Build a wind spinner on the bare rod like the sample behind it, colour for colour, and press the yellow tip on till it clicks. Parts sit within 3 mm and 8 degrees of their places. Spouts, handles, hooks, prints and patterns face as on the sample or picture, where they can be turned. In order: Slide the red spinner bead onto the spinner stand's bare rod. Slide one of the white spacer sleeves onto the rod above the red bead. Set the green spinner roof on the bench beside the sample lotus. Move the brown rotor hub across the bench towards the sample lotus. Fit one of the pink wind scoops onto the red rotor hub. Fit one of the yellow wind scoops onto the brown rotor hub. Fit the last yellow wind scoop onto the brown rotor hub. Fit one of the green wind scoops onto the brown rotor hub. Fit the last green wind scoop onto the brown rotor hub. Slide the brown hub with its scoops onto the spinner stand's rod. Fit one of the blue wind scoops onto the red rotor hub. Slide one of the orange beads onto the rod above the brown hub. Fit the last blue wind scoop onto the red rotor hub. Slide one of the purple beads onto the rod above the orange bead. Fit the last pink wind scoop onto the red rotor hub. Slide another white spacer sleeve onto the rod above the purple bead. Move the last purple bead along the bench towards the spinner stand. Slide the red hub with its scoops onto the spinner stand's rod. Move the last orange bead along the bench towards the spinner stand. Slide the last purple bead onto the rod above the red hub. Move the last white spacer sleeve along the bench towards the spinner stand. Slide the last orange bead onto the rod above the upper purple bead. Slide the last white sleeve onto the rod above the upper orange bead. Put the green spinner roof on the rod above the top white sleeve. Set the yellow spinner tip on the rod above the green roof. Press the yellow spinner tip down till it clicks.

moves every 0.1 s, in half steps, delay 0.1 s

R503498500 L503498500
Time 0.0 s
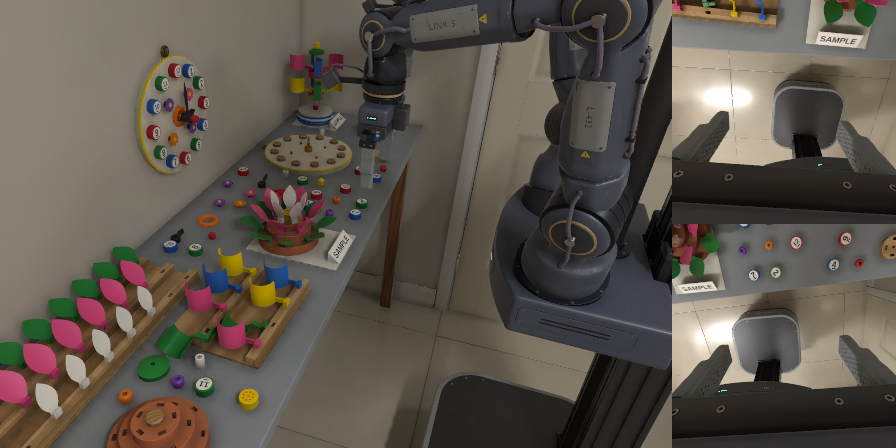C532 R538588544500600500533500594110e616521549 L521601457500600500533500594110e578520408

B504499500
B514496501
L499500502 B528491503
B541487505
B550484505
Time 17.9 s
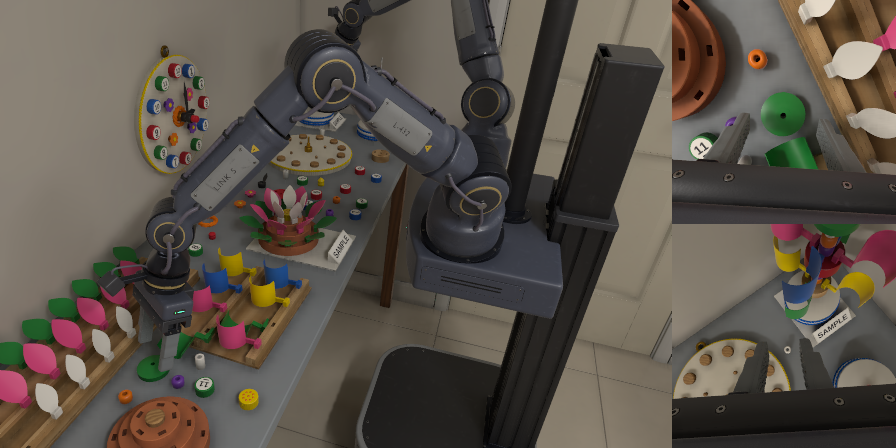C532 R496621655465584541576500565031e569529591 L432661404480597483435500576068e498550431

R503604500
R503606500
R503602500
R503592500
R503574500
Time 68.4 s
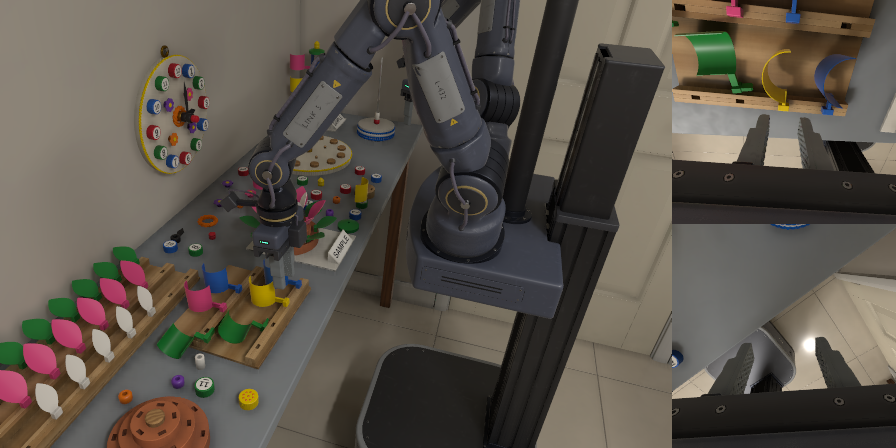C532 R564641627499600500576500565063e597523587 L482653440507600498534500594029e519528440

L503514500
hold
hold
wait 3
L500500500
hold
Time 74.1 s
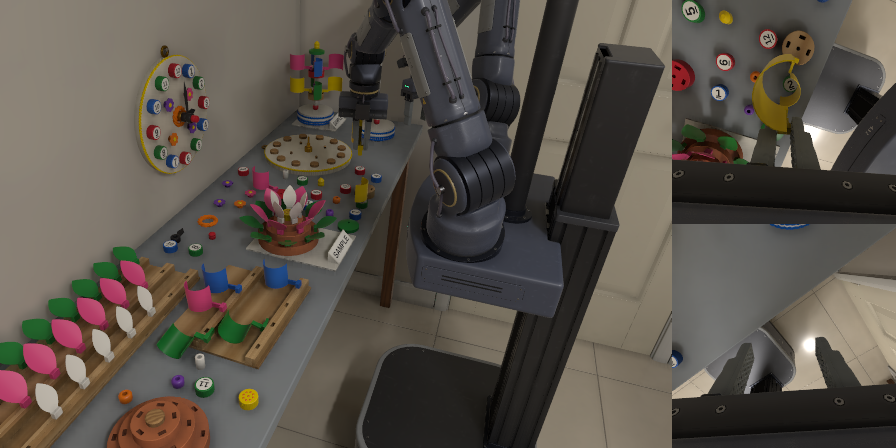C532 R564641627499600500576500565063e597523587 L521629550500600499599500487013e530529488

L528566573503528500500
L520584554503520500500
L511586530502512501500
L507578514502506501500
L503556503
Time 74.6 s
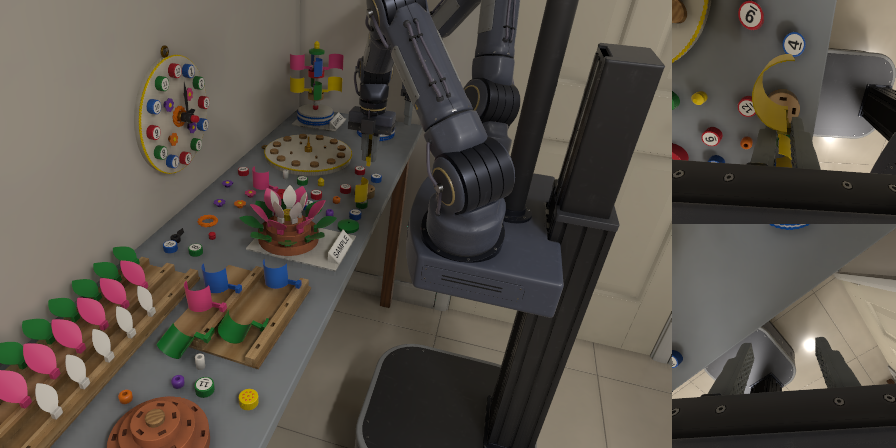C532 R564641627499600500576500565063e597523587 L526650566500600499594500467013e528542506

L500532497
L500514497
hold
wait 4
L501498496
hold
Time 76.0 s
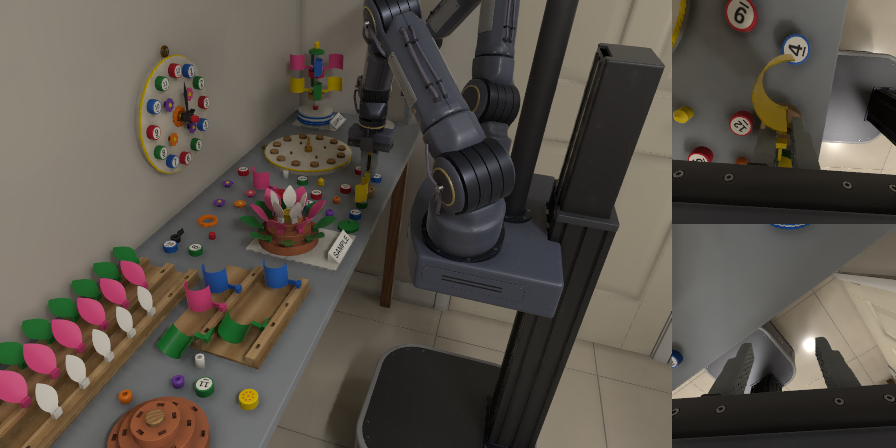C532 R564641627499600500576500565063e597523587 L526658566500600500594500467013e527545509

L501514498
L501512498
L501512498
L503516497
L503522497
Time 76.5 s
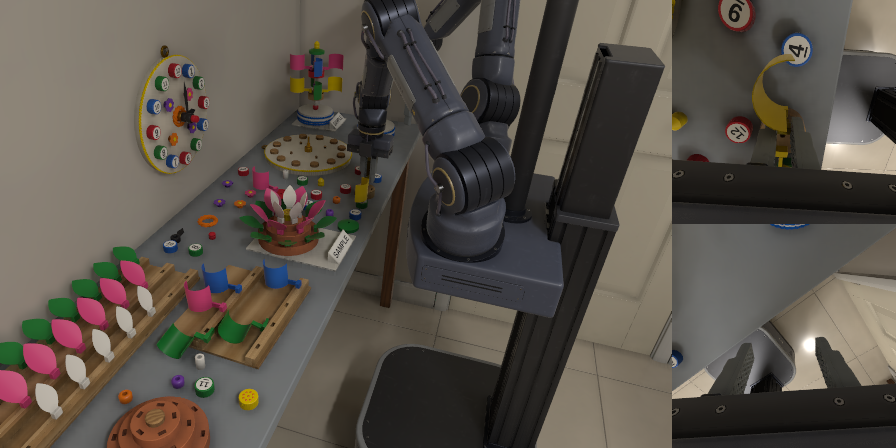C532 R564641627499600500576500565063e597523587 L526662566500600500594500466013e526547510

L501524498
L500522497
hold
hold
L501508496
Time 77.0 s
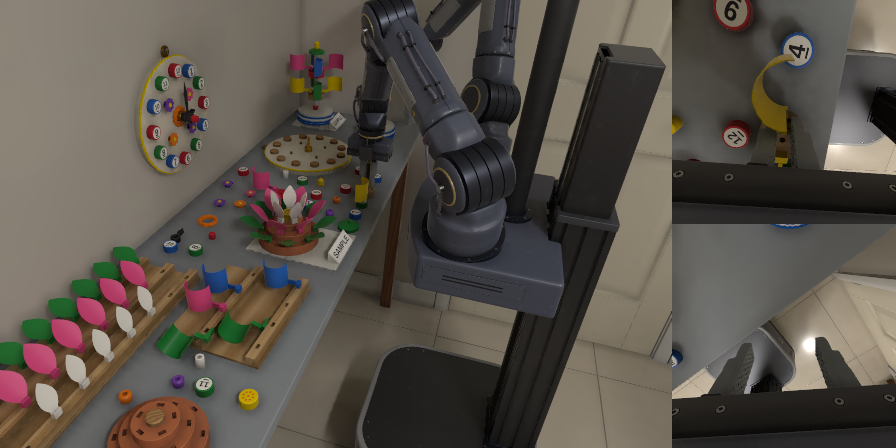C532 R564641627499600500576500565063e597523587 L526663566500600500594500466013e526549511

L501500496501500498510
L501500496500500500507
hold
L501498498
hold
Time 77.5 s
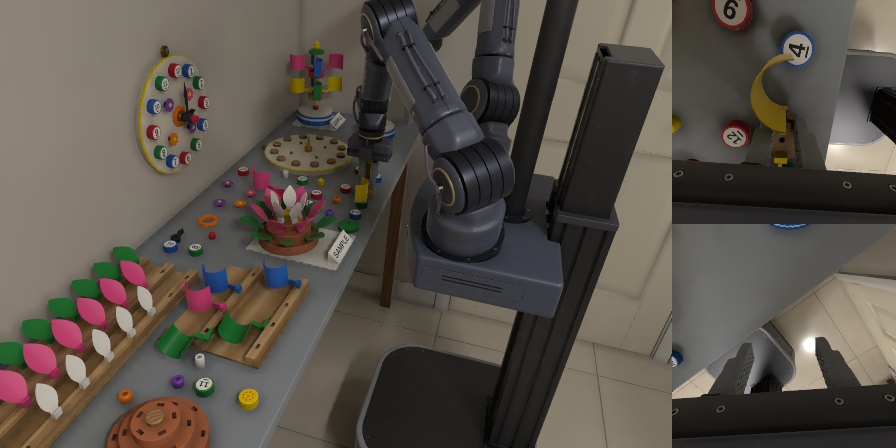C532 R564641627499600500576500565063e597523587 L526664566500600500594500466020e526548511

hold
L501486498
L501472498
L503452497
L500432494
L495412488501496498500
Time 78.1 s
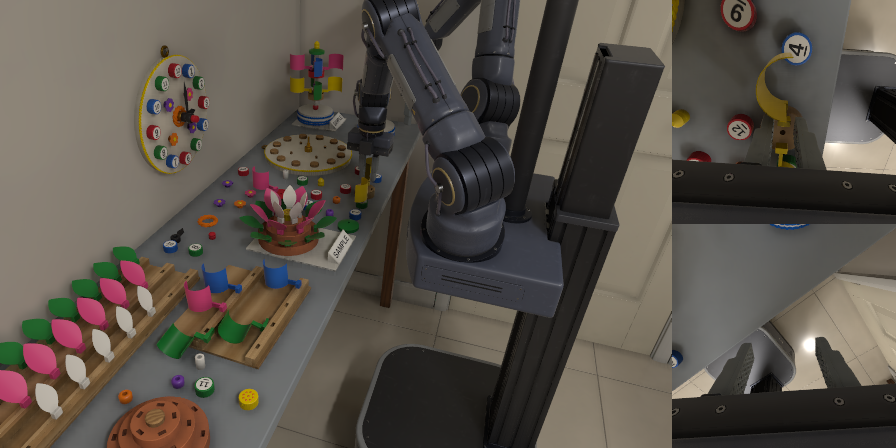C532 R564641627499600500576500565063e597523587 L526656565500600500594500466020e527543506

L488404477501494498500
L478408458501490498500
L470420443501484498540
L458442428501480498540
L450460419501476498540
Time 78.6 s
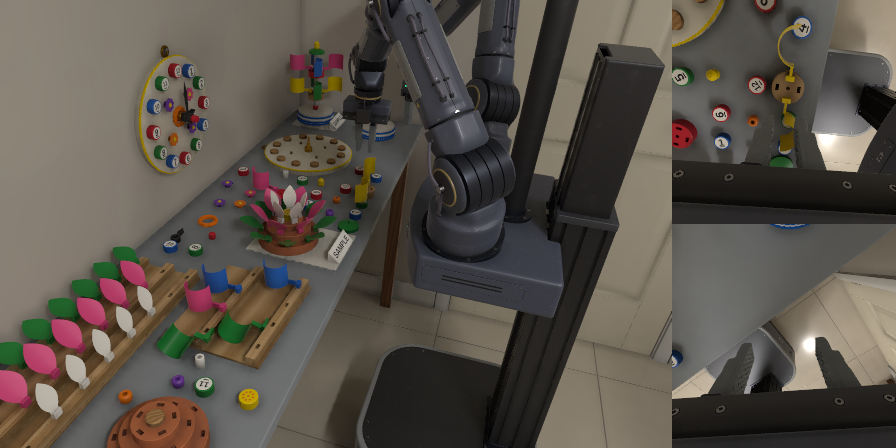C532 R564641627499600500576500565063e597523587 L520632556501600502597499476020e527530487

L447478411503474497540
L447492411503474497534
L447498411503474497500
L447498408503474497500
L447498408501474498500
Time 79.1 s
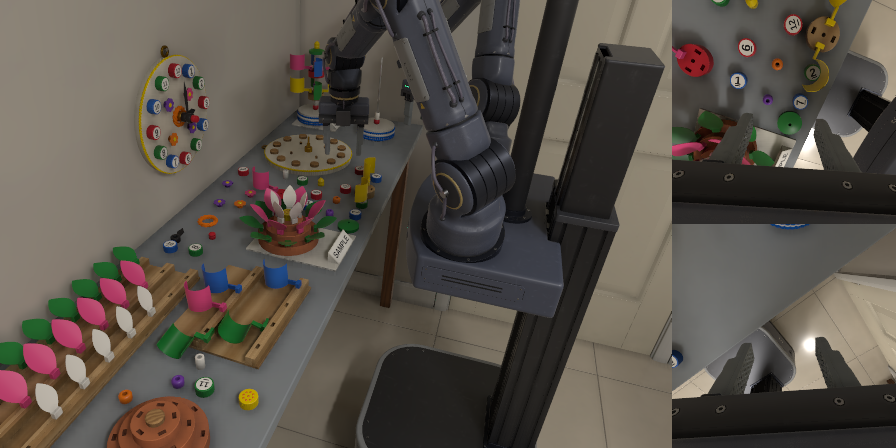C532 R564641627499600500576501565063e597523587 L505628532503600505600497501062e525524466

L444500408501474498500
L445500410503474497500
L447498411503474497500
L445498410501474498500
L445498407501474498500
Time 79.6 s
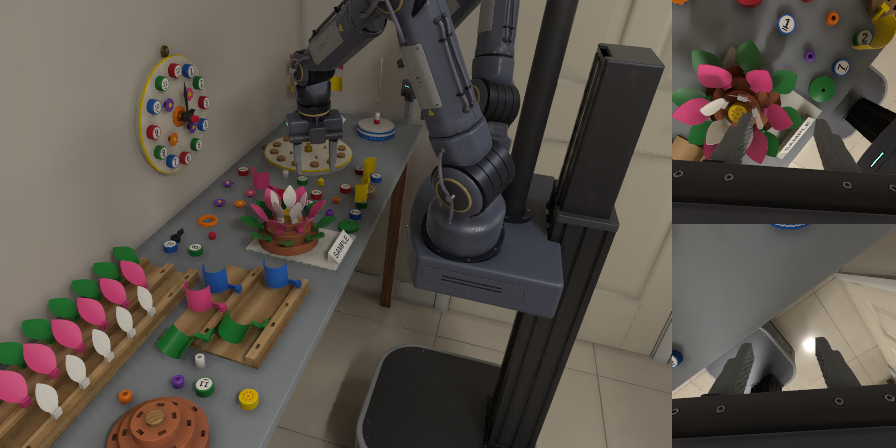C532 R564641627499600500576500565063e597523587 L490628507504600508597494525062e526523451

L447500408503474497500
L446500412503474497500
L444498408501474498500
L447498408501474498500e498504480
L447500411503474497500
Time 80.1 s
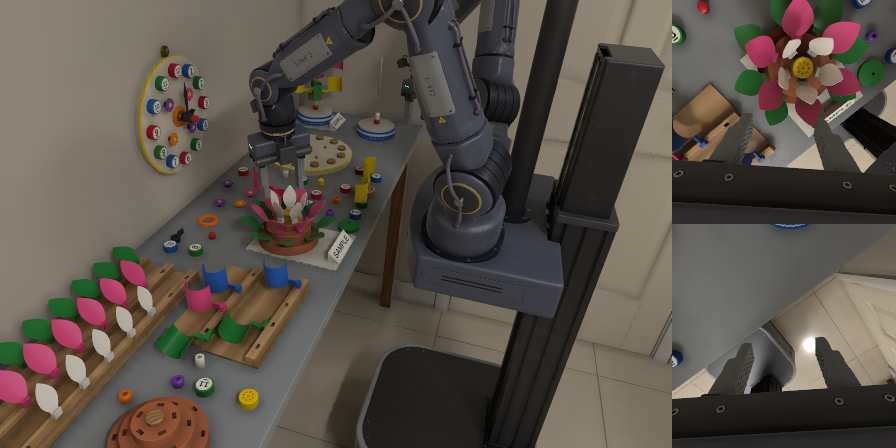C532 R564641627499600500576500565063e597523587 L474628482504599512587490549062e526524441

L446500412504474498500
L446500412501474498500
L447498411501474498500
L447498411501474498500
L445500410503474497500
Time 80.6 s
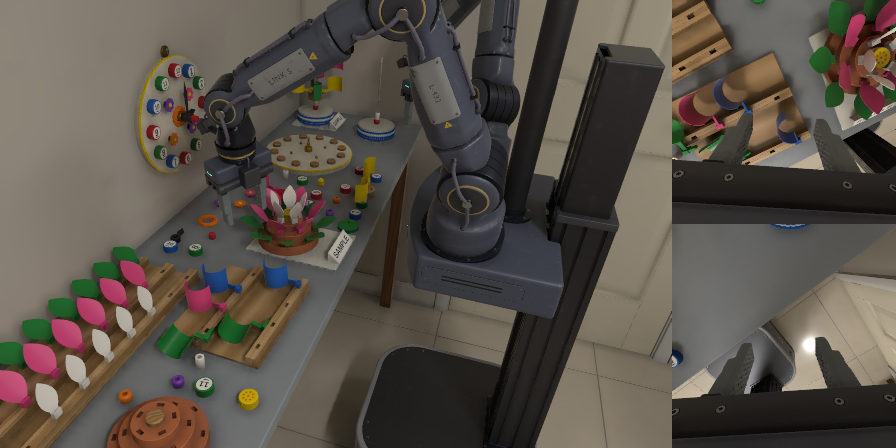C532 R564641627499600500576500565063e597523587 L459628458503599515572487568062e521528437

L444500411504474498500
L445500410503474500500
L447504411501474498500
L447512414503476497500
L449530415503476497500
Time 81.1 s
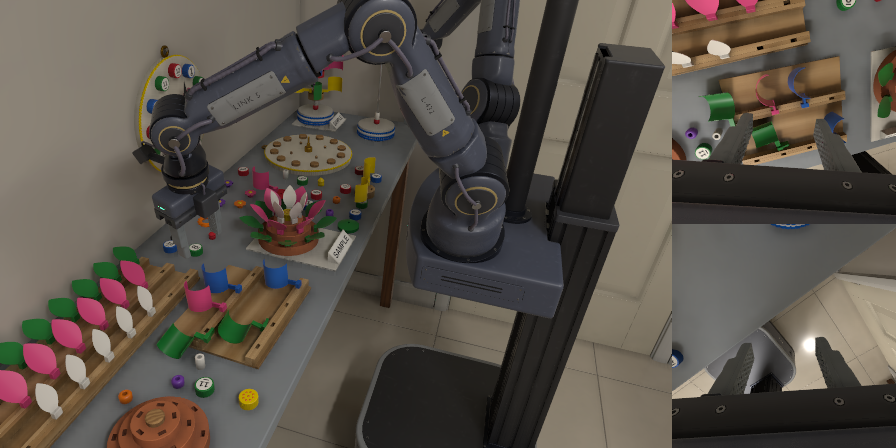C532 R564641627499600500576500565063e597523587 L443629433502598519552483584062e510537431

L455550426501478498500
L465570439500482500500
L475582458500488500500
L485582474502492501500
L495572488
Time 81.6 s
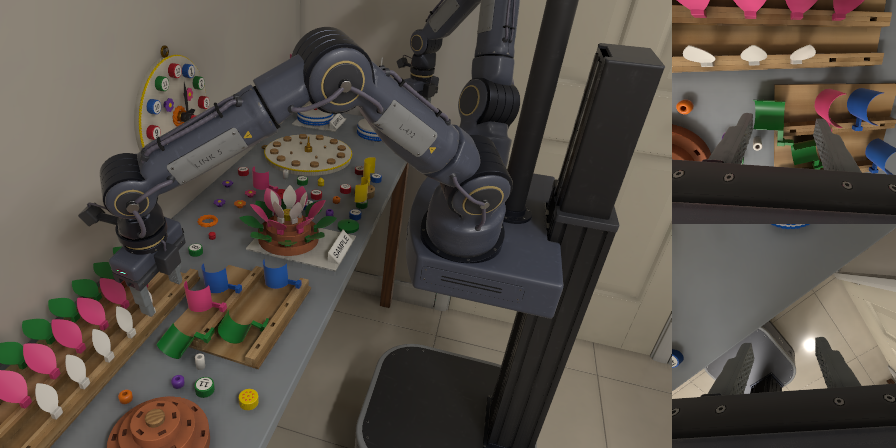C532 R564641627499600500576500565063e597523587 L433647416501598520538481591062e497553425

L498550496499498502500
L500530500
L502512501
hold
L503498500
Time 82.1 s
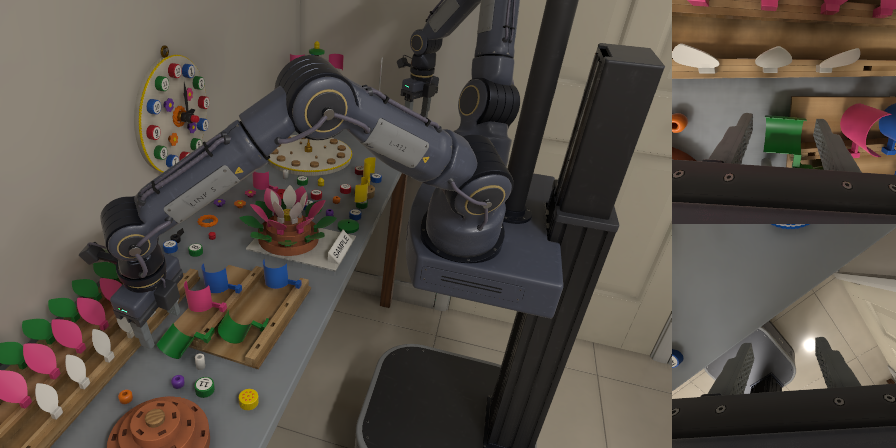C532 R564641627500600500576500565063e597523587 L432657415500598520536481591062e495557425

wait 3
L502498501
hold
L502498501
L502498501
hold
hold
L503506503
L503514505502500501500
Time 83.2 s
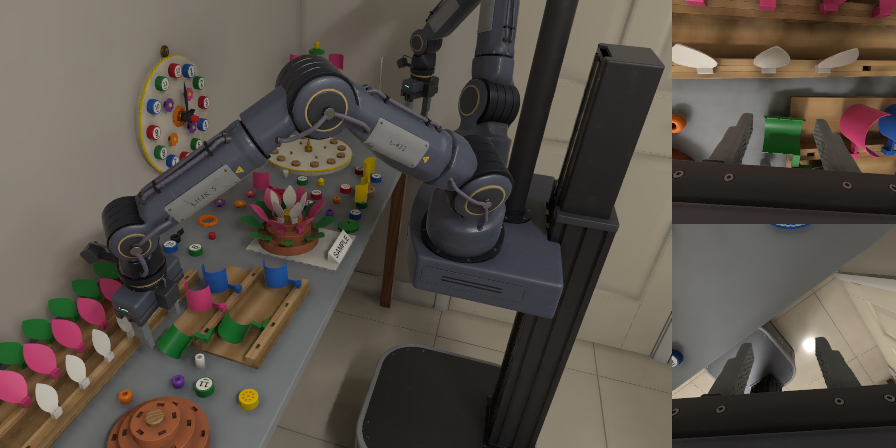C532 R564641627500600500576500565063e597523587 L432658416500598520536481591062e495557425

L503520505500500503500
L502520504
L503520505
L502518504
L503514503
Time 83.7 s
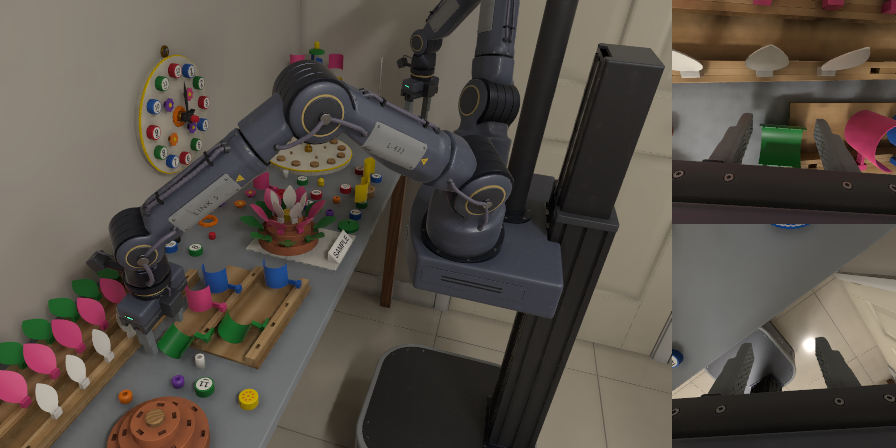C532 R564641627500600500576500565063e597523587 L432663417499598520537482591062e494560425

L502512501
L502506501
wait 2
L501498498500500500460
L501498498500500500460
L503498500500500500460
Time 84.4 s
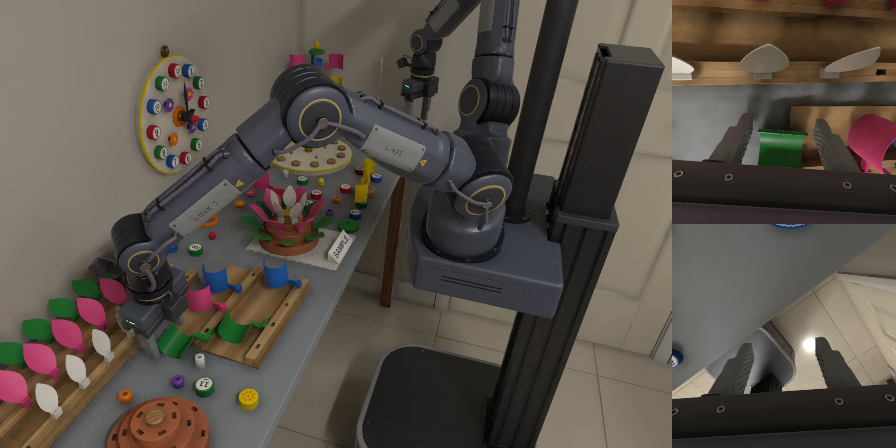C532 R564641627500600500576500565063e597523587 L432665418499598520537482591062e493561425

L502498501
hold
L501498498500500500460
L503500500500500500490
L503500500502500501490
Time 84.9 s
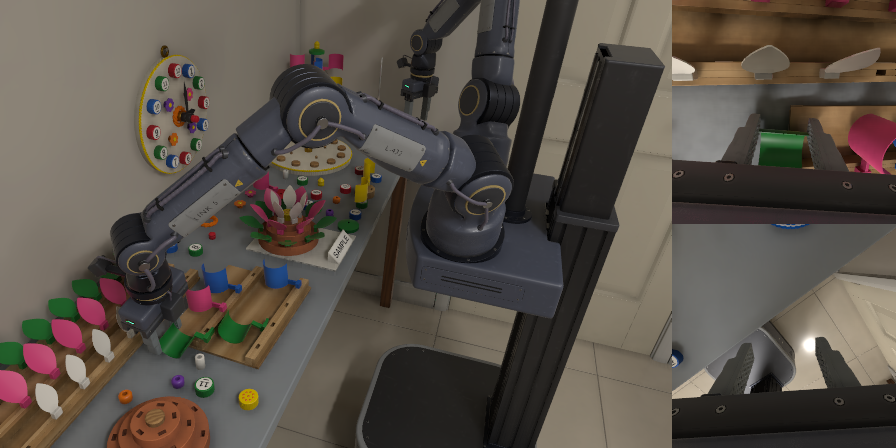C532 R564641627500600500576500565063e597523587 L432665418499598520537482591047e493561425

L502498501502500501490
L503500500500500500500
hold
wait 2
R495496490499500502467 L503488500
R486492480 L503474500
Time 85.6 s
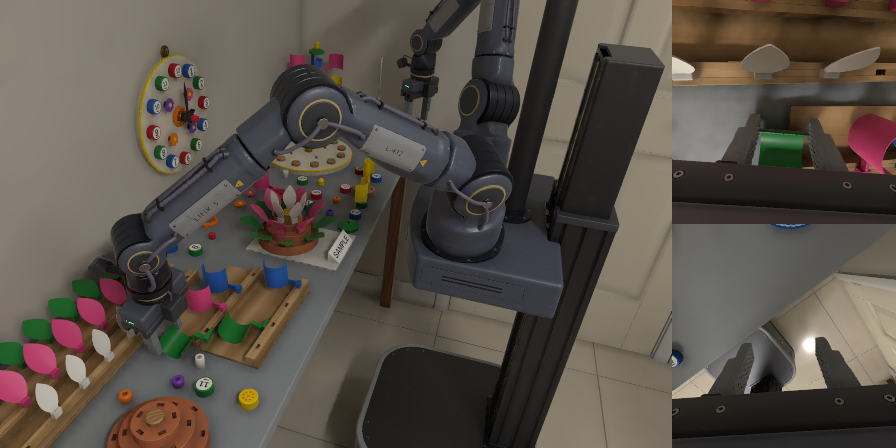C532 R563641626499600500576501565063e597523587 L433664418499598521537481591047e494560424

R471486466495498503500 L500456500
R457480448492496506500 L500444500
R443474434489496509500 L503426503500498500500
R437470426488496511500 L506412508498496499500
R435470422488496511500 L511408517494486498500e530446533
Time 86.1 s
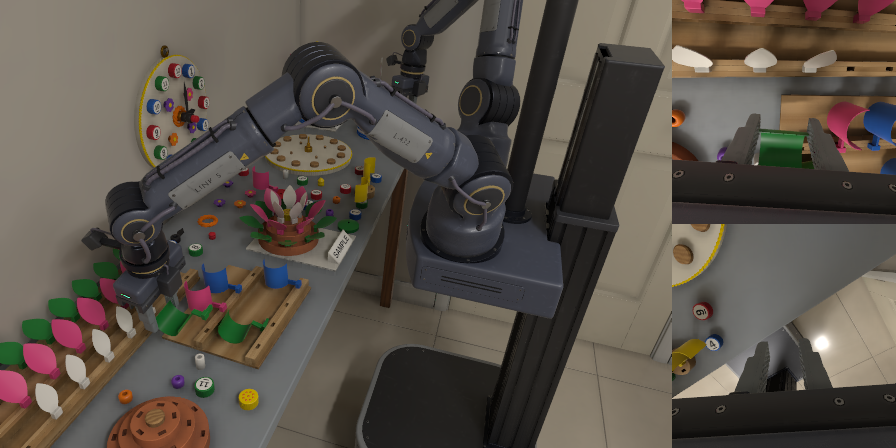C532 R550635611493599492573510567030e598521582 L433647418498598520535482592047e499550426

R432470422490496512500 L519412527491478495500
R432470422488496511500 L526436535487472494500
R434470421488496511500 L529466537487468494500
R432470422488496511500 L526484540487468494500
R432468419488494511500 L526490540487468494500
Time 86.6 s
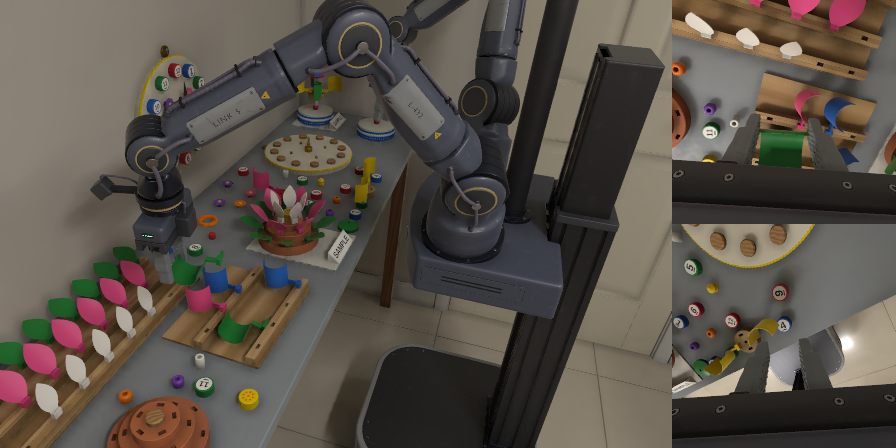C532 R531627589484597482569524568030e598521581 L439633428499600508508492599047e507537438

R435470422488496511500 L527494539485468493500
R434470421487496512500 L530494539485468493500
R432468422488496514500 L531494541487468494500
R432468422490496512500e472510524 L531494541487466494500
R434468421488496511500 L530494539487466494500
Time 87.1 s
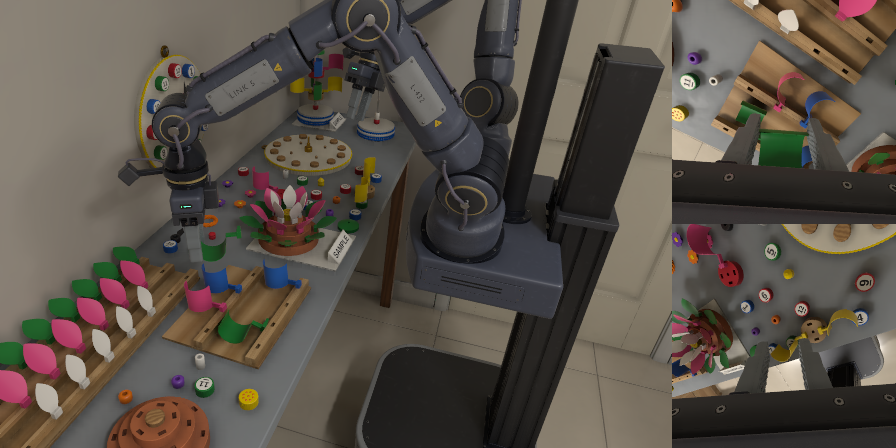C532 R512619567475593471563538568030e593522585 L447631439504600495477506597047e511533449

R432468422488496511500 L529494540487466494500
R432466419488494511500 L531494541485468493500
R434468423488496511500 L531494541485468493500
R443472431490496512500 L531494541487466494500
R452476442491496511500 L531494541487466494500
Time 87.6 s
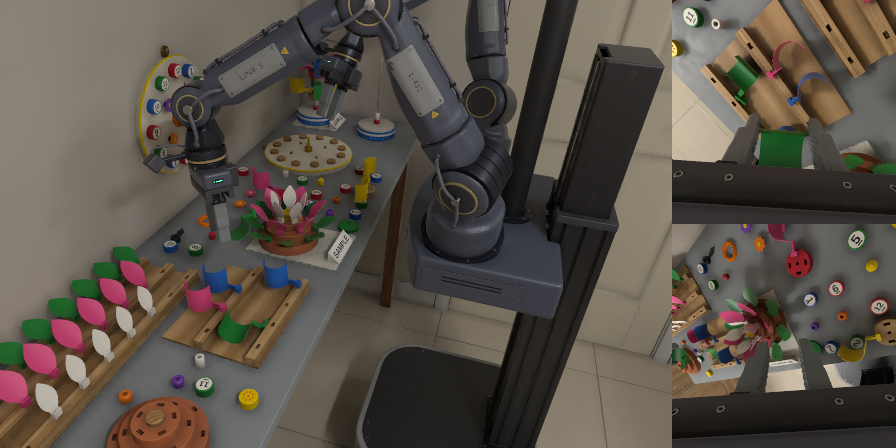C532 R493611546468586461556551566030e580525589 L454630450514598484449520584047e513531460

R467482459495498506500 L531494541487468494500
R479488475496500505500 L532494543487466494500
R493494489 L533494541487466494500
L532492540485468493500
L531492541485468493500
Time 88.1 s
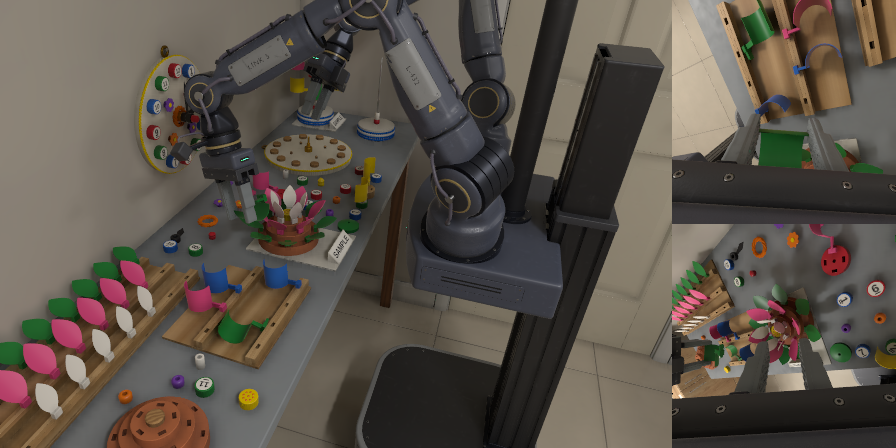C532 R488608540465584458553555564030e576526589 L463629462525594477427534560047e514532471

L529494543488468493500
L532494545495466490500
L534494547500466487500
L532492545504468485500
L531492547504468485500
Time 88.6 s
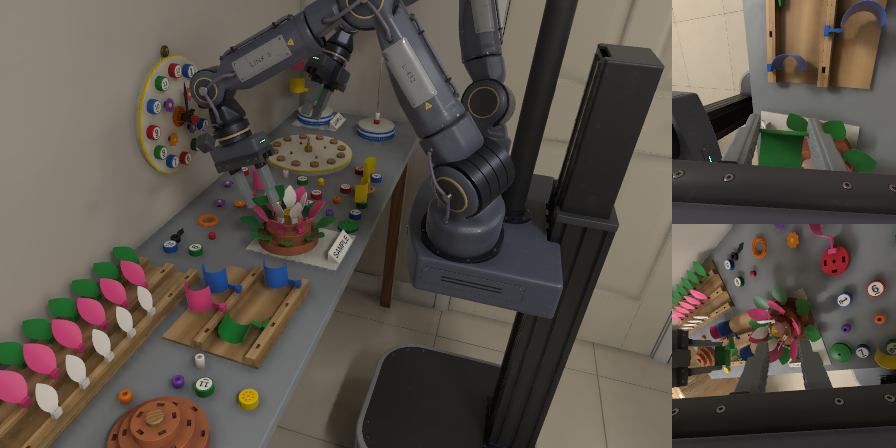C532 R488608540465584458553555564030e576526589 L471627474541590484417544533047e514534477

L533494548503466484500
L533494548504466485500
L531492547504466485500
L531490547504468485500
L531492547504468485500e499504510
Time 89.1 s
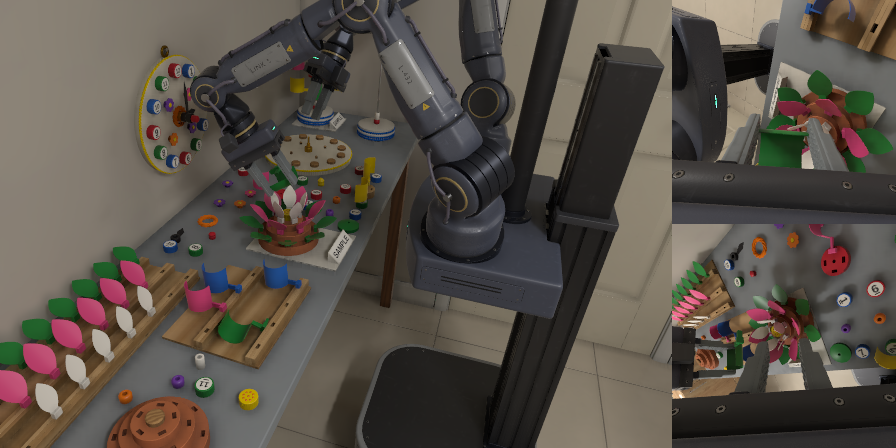C532 R488608540465584458553555564030e576526589 L479625488556583502417556508047e513536479

L531492547504468485500
L530492549504466485500
L528492550506466484500
L528492547504468485500
L528492547504468485500
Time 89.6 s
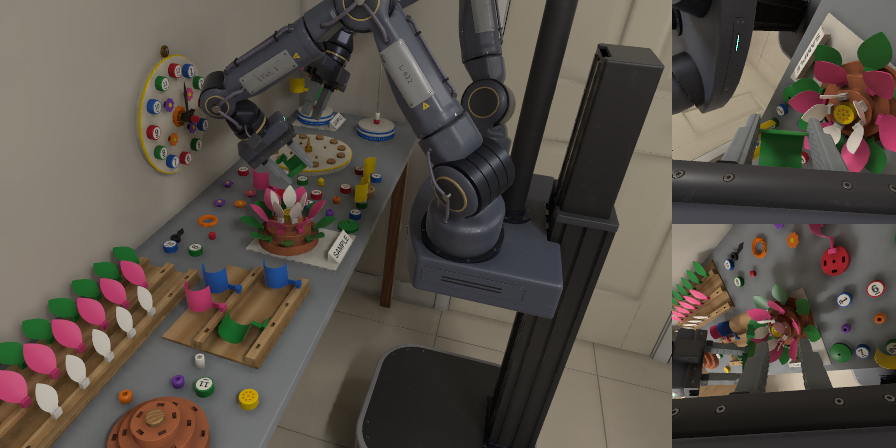C532 R488608540465584458553555564030e576526589 L487623502563574524427567486047e514535480

L528492550504466485500
L527492549504466485500
L527490549504468485500
L525490548504468485500
L525492548503466487500
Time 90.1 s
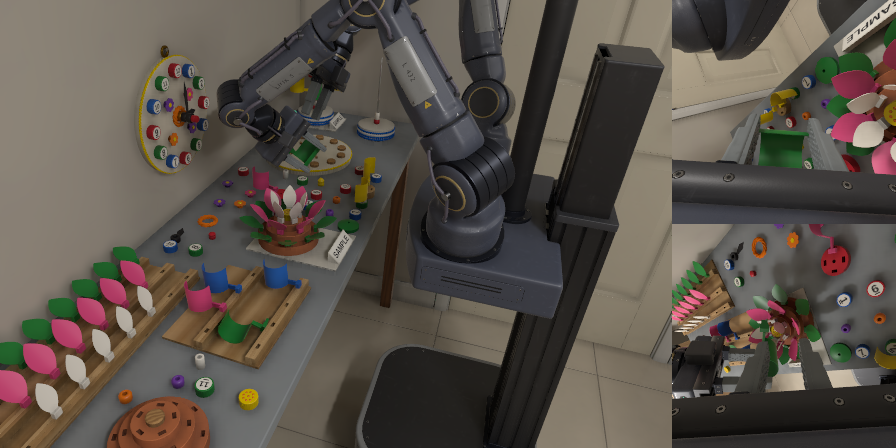C532 R488608540465584458553555564030e576526589 L494621516562563547445577468047e517533479

L525492548503468487500
L522492542503470487500
L520494535505474488500e515492504
L513496524504482493500
L508496515501490496500
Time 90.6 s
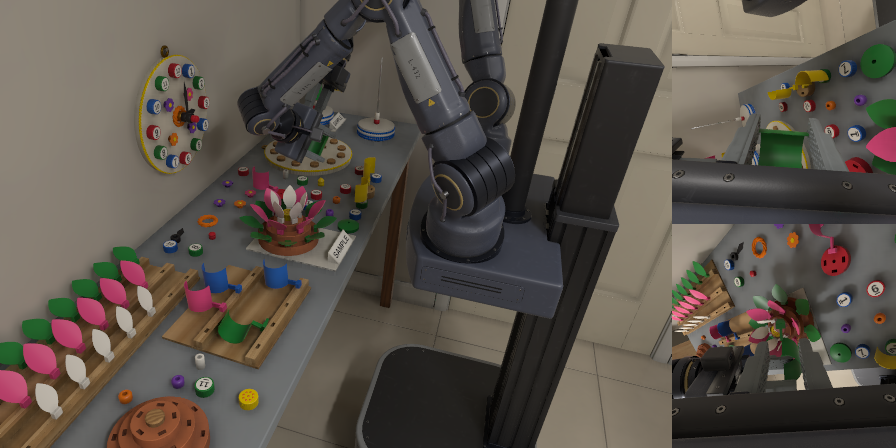C532 R488608540465584458553555564030e576526589 L499620526554555563464583459047e521531480

hold
L503498500
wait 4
L503500497
hold
hold
hold
R498506496
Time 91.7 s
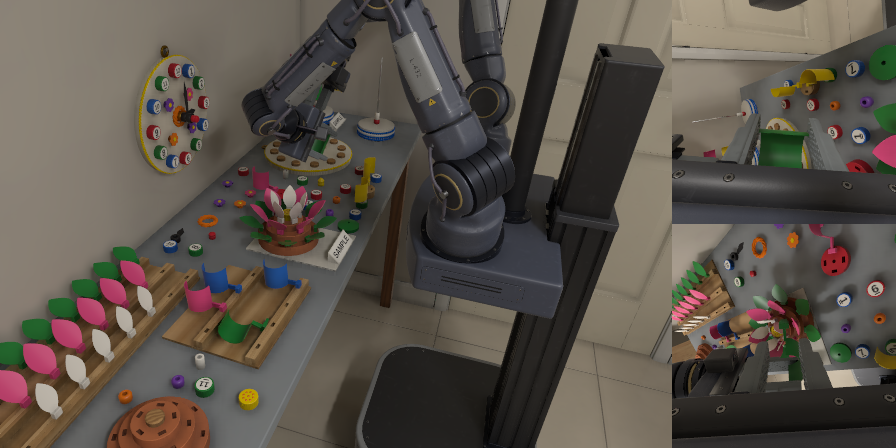C532 R488608540465584458553555564030e576526589 L500620527554555564465584458047e521530480

R495514490
R490526484502498501500
R487536481
R485540477
R487538478503500500500
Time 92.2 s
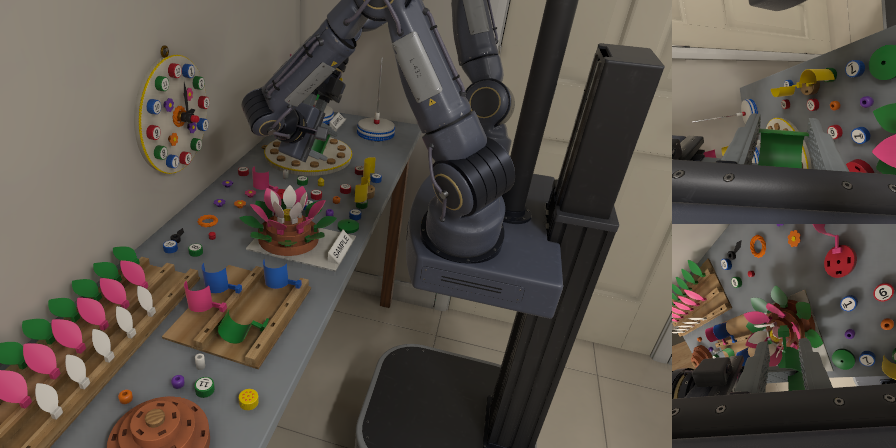C532 R485616536465584458553554565030e568529589 L500620527554555564465584458047e521530480

R489532483
R492522488
R495516490
R496512492
hold
